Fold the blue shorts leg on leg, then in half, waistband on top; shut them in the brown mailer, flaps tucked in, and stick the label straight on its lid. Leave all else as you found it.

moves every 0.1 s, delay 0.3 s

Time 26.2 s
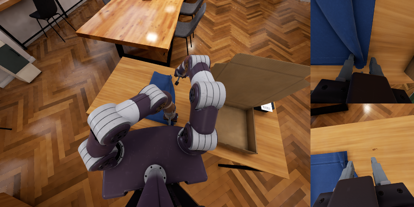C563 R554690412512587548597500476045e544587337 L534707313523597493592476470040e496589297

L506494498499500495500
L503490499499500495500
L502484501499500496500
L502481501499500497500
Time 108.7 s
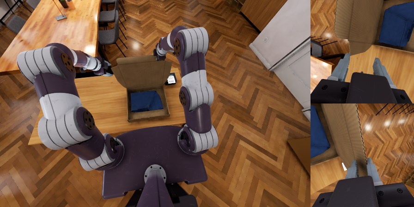C563 R505643419484581556489442581025e528557329 L423642387519584552511550414060e431554304

hold
R501504499499500500496
R501502498
R501501496499500500496
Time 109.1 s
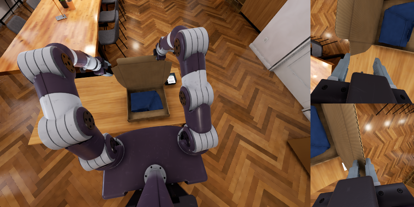C563 R505643419484581556490442581019e528557330 L423642387519584552511550414060e431554304

R501501491497500500500
R502501486494500499496
R503502483493500499500
R503502484493500499497
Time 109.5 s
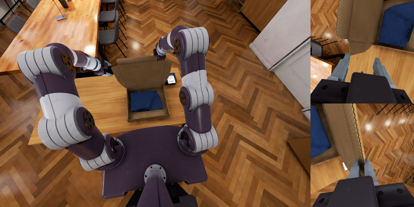C563 R506643418484582555490443581014e528557329 L423642387519584551511550414060e431554304

R502502484493500499500
R502503484493500499497
R502503484492499499500
R503503484492499499500
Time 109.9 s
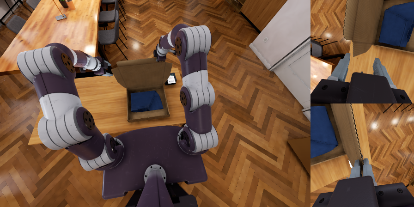C563 R506643412485587547489451586010e528555327 L423642387519584552511550414060e431554304

R503503485493500499497
R503504484493500499500
R502504484493500499500
R502504485493500499500
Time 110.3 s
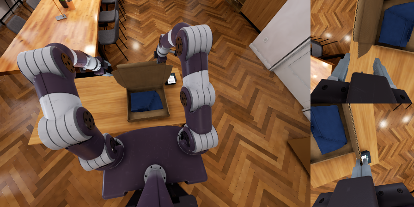C563 R507645405487592536488463592003e528554326 L423642387519584551511550414060e431554303

R502503490
R501502496498500500506
hold
hold
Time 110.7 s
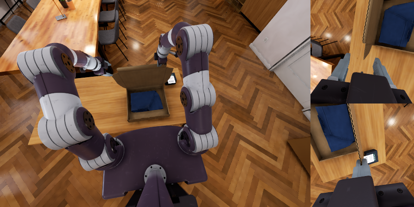C563 R508646399488596527488472595002e528553325 L423642387519584551511550414060e431554303

hold
hold
hold
hold
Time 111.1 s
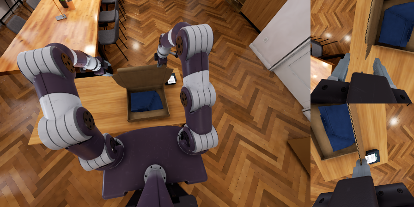C563 R508646399488596526488472595002e528553326 L423642387519584552511550414060e431554303

hold
R501499501505500501500
R500498503511500502500
R500498504513500502500
R500498505514500502500
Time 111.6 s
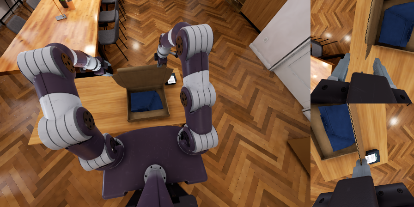C563 R508646399488595529488470595003e528553325 L423642387519584551511550414060e431554303

R500499506514500502500
R499499506514500502500
R499499505512500503500
R499499505509500502500
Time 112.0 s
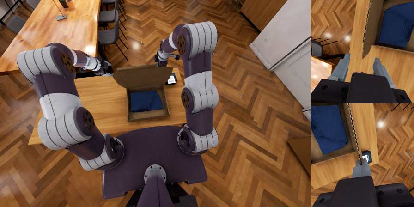C563 R508645402485588545489453587003e529550322 L423642387519584551511550414060e431554303

R499498506508500501500
R499499505508500501500
R500499505510500502500
R500500504512500502506
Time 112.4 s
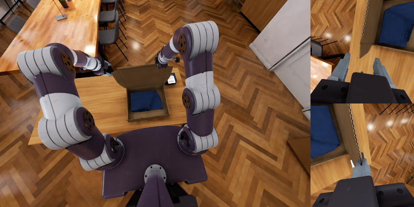C563 R507645404484581556489442581003e529550322 L423642387519584552511550414060e431554304

R501501503513500503500e502514489 Le499497503
R501502503514500503500
R500503505513499503506
R499503505512500503500
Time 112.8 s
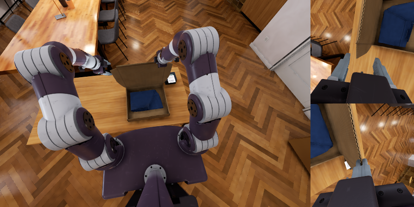C563 R507643406483573567490432572005e529553317 L423640387519584552511550414060e431552303

R502504505510501502500
R502504504509501501500
R502504505510500501500
R501504506512500502500
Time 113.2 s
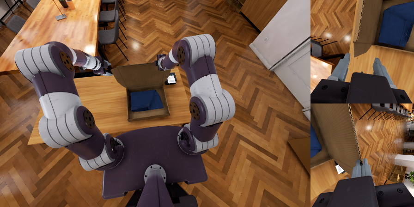C563 R506644408481560578492420560005e529557319 L423641387519584551511550414060e431553304

R501505507514500502500
R500505507514500502500
R500505508514500502500
R501505507512500502500
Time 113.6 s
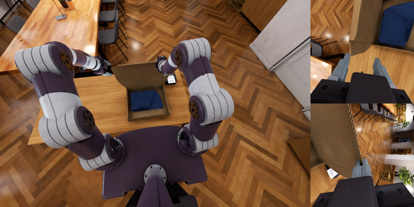C563 R506645411480546586494411546004e528562322 L423641387519584552511550414060e431553304

R501503504508501501500
hold
hold
R502501499501500500500
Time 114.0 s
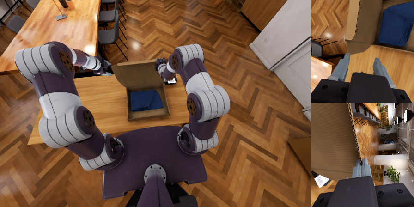C563 R506647414479531593496405531004e527568325 L423641387519584551511550414060e431553304

R502503499507500501506
R502504499514500502500
R501505500517501502500
R501505500517501502500
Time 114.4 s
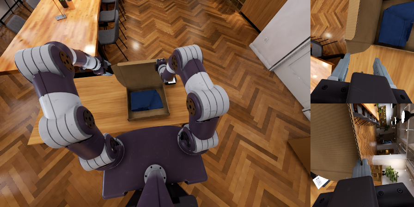C563 R506647414479528594497404528004e527570326 L423641387519584552511550414060e431553304

R501504499517500502500
R501504499518500503500
R501504500518500503500
R501504500518500502500
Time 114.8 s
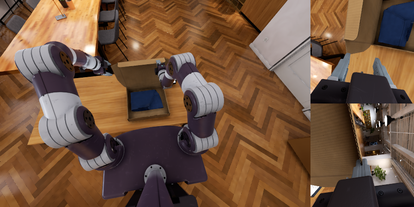C563 R506649414478505598499400505003e525582330 L423641387519584551511550414060e431553303

R501504500518500502500
R501503500518500502500
R501502501517501502500
R501502501517501502500
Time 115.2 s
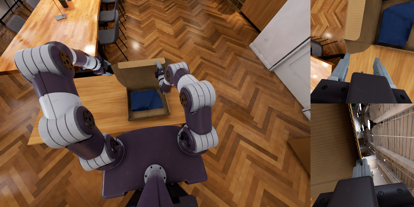C563 R506652414478480596503402480004e525598334 L423641387519584552511550414060e431553303

R500503501518501503500
R500502501518501503500
R500502501517501502500
R500502501518501502500
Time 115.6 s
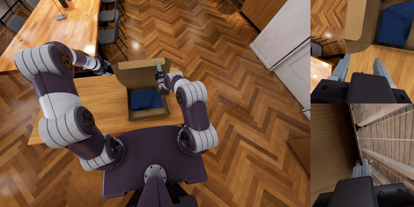C563 R506653415479457588506410457004e524615336 L423641387519584552511550414060e431553303

R500502501518500502500
R501502501516500502500
R501500500510501502500
hold
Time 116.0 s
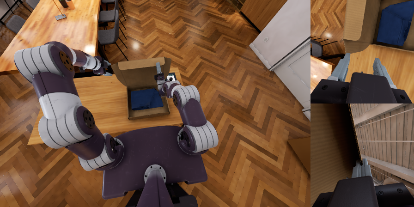C563 R505655415481436575509423437004e525634335 L423641387519584552511550414060e431553303

hold
R501497498
hold
R501497499501500500512
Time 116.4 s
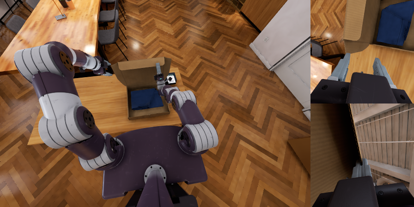C563 R505656416482430570509428431004e525641334 L423641387519584551511550414060e431553303

R501497498498500500500
R502497495494500499522
R502500494491500499500
R501500495491501499512
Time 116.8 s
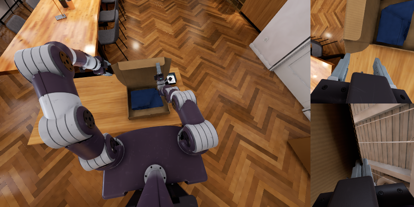C563 R506655416482431570509428432016e525639335 L423641387519584551511550414060e431553303

R501500495491500498500
R501499495491500498512
R501499495491500499500
R501498495490500499512
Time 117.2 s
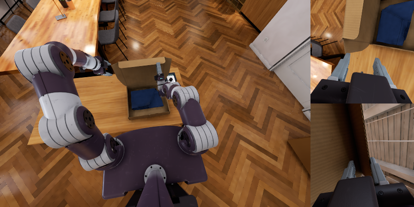C563 R506655414481441579508419442040e525628336 L423641387519584551511550414060e431553304

R501498495490500498500
R501497495492500498500
R501498496495500499500
hold
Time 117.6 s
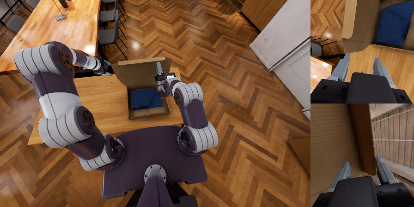C563 R506655413480454586506411454064e524618335 L423641387519584551511550414060e431553303

hold
hold
R503499498499499500500
R506499496497498499503
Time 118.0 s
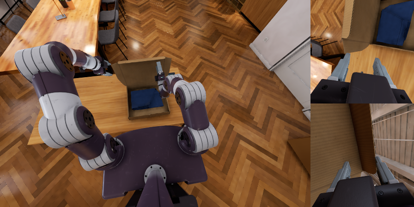C563 R506654412480458589505409458064e524614335 L423641387519584551511550414060e431553304

R510499495495497498500
R514499494493496498500
R517500493490495497500
R520499492488494497500
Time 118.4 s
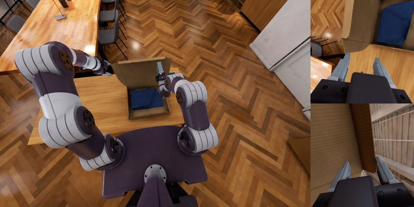C563 R508654411477462590505408462067e527611335 L423641387519584551511550414060e431553303

R522500491487493496500
R522500491487493496500
R521500492487493496503
R520500493486494496500
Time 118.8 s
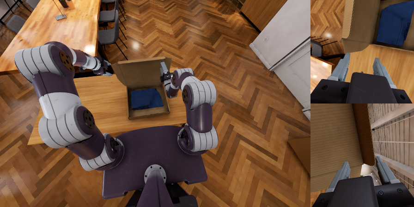C563 R516655408468479592503402479067e536600334 L423641387519584551511550414060e431553303

R517500495487494497500
R514499497488495497500
R512499499489495498500
R511499501489496498500
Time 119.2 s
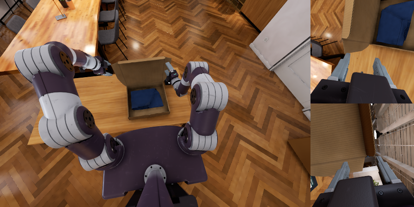C563 R524655405459499591500400498070e546589332 L423641387519584551511550414060e431553304

R509499503489496499500
R508499504488496499500
R508498505488496499500
R509498506488496500500
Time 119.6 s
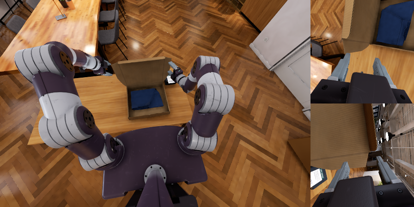C563 R528655406454513588497401513070e551583331 L423641387519584551511550414060e431553304

R508498507487496500500
R508498508487496500500
R507497509487496500500
R507497509487496500500
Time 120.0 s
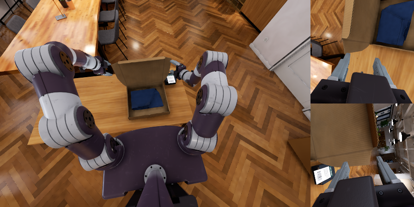C563 R532655409448530580495406533070e555576330 L423641387519584551511550414060e431553304

R507497509488497500500
R506497510488497500500
R506497510488497501500
R505496510488497501500
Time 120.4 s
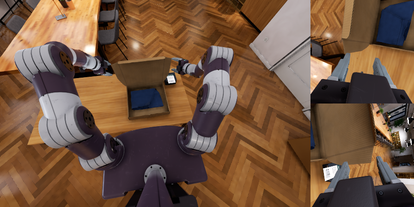C563 R535655413443544570493413549070e557573331 L423641387519584551511550414060e431553303

R505497509489497501500
R504497508490497501500
R504497508491497501500
R504497508491498501500
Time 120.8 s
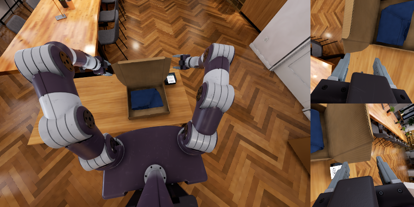C563 R537654418440555558491423564070e559574335 L423641387519584551511550414060e431553303

R503497507492498501500
R502497505493498500500
R502498504495499500500
R501498503496499501500
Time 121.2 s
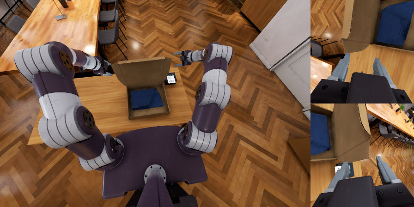C563 R539653421437561547490433573070e561578338 L423641387519584551511550414060e431553303

R500498502497499501500
R500498501498500500500
hold
hold
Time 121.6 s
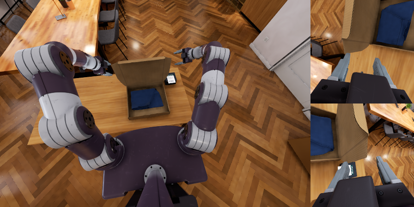C563 R540653423436564542489438578070e561581340 L423641387519584551511550414060e431553303

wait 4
R499498498
hold
hold
hold
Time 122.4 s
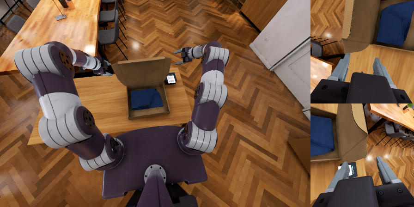C563 R540653423436564542489438578070e561581340 L423641387519584551511550414060e431553303

hold
L497500499500498500500
L493501500499496501500
L487502501499493503500
L483502503500490505500
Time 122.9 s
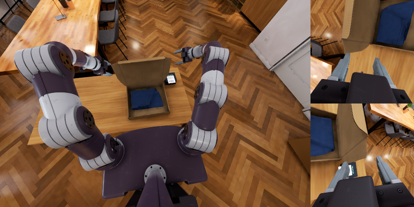C563 R540653423436564542489438578070e561581340 L422641387519584552512550414060e431553303

L478501505501487506500
L475499507502484506500
L472496510505482506500
L471492515509481506500
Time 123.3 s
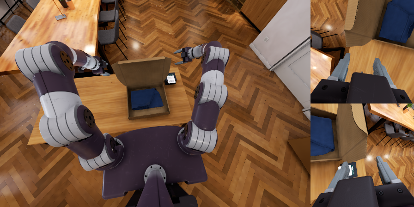C563 R540653423436564542489438578070e561581340 L416642389507585553521551416060e431553304

L472487519513481505500e501503506
L476480523517482504500e501503505
L481474528521484501500e501504506
L490469532525489498500e500505507
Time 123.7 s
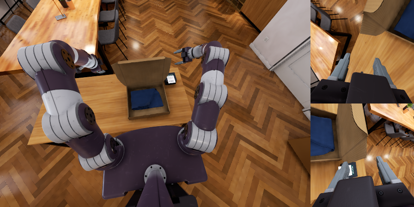C563 R540653423436564542489438578070e561581340 L404639396485578561537562431060e431553306

L498465534527493494500e499506507
L509462535529499490500e498506507
Re500503501 L520464534528507488500e496507510
L530470530524515487500
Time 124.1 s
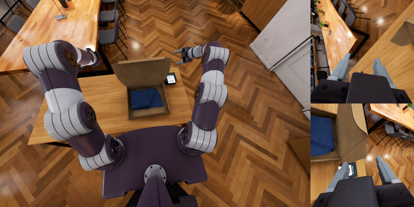C563 R540653423436564542489438578070e561581340 L399627409475554580550578463060e431555309

L533481521517521489500
L529495511509524493500
L521508502502525498500
L513519494496524503500
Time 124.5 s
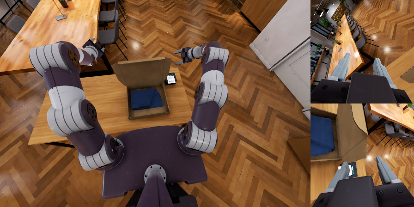C563 R540653423436564542489438578070e561582340 L410615422499528596559578478060e429558312

L506527487493523506500
L500533482491521507500
L496536478489518507500
L493535476488515506500
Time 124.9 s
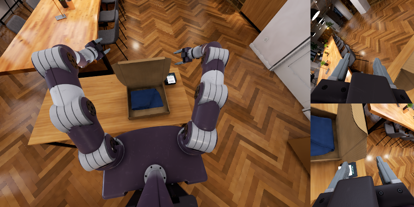C563 R540653423436564542489438578070e561582340 L417622421530532590546578457060e422564316

Re500501501 L491534475488514506500e486520502
L489531475489512506500
L489527476489509505500
L490521480490507505500
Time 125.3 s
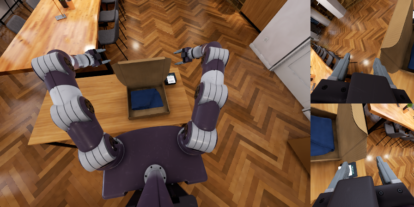C563 R540653423436564542489438578070e561581340 L414637412546549574526572436060e415571317

L492518483492505504500
L493512487495503503500
L497506492497502501500
L499501496
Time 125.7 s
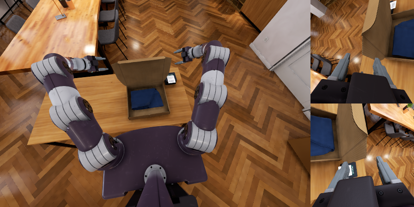C563 R540652423436564542489438578070e561580340 L410647403549562561514564424060e411574317

hold
hold
hold
R498501500 L503502501500500500503
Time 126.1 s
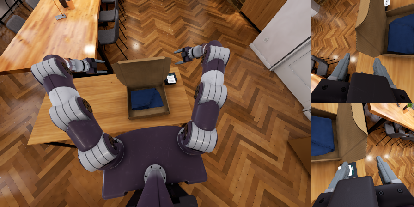C563 R540652423436564542489438578070e561580340 L408649402550564558512562422060e410575317

R495504501 L506505505500500501504
R490508503 L510509510
R487511505 L513512514
R485513507 L515515516
R484514507 L516517517500500500504
R484514507 L515518516
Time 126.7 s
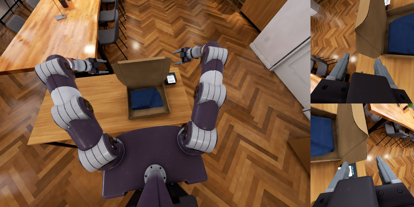C563 R538654424436565541489439578070e560582341 L411652404549565558511561422064e411577319

R485514505 L515517514
R489512503 L512514511501499500500
R493510501500500500496 L508511506501499500496
R497508497500499501500 L505508499500500499500
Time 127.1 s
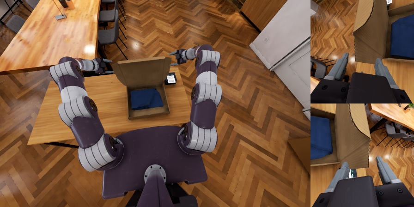C563 R530662428436565541488439578070e556590344 L418660412549565557511561421068e415588325

R499506492499499502496 L504506493500501498496
R501504486498498503500 L504504486499503496500
R502503481497496504496 L505504481498504495496
R502504477496495505500 L506504477497504494500
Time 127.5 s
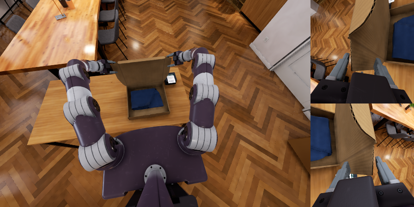C563 R527666428435564540488439578062e555593345 L421665415550565558512561422060e416591326

R501503475495495506496 L506503476497505493496
R501503476495495506500 L506503477498505492500
R501504478495495506496 L506504479498505492496
R500506479495495507500 L506505480498505492500
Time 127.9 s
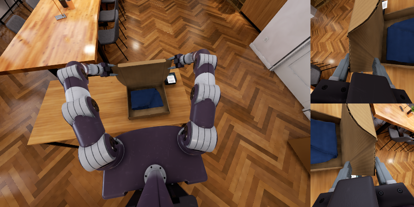C563 R528668421429562534488442581055e558593344 L423667407558562553512558419052e414590325

R500507479495495507496 L506506480497505492496
R500508479495495508500 L506508480497505491500
R500509479495494508496 L506508480498505491496
R500509480495494508500 L506509481498505491500
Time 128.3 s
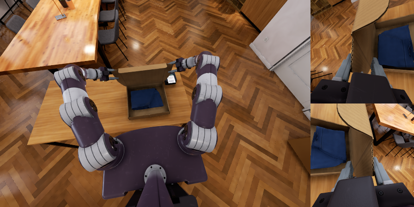C563 R528670412421556525488447584047e561595344 L426669399568556546513554416045e411593324

R500508482496495508496 L506507483498505491496
R500506486497497506500 L504505487499504493500
R500503491498498504496 L503503491500503496496
R500501495 L502501495500501498500
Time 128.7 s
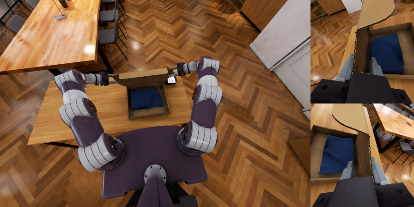C563 R528674404414548514487451586039e564602344 L428673391578549539513549414037e408599324

R500500497500499501496 L501500497500500499496
hold
R500499499500500500496 L500499499500500500496
hold
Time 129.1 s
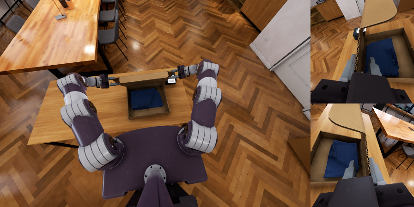C563 R528676401411544511487453587031e565605344 L429675388582545536513547413029e407602323

R500499499500500500496 L500499499500500500496
hold
R500499498500500500496 L501499498500500500496
hold
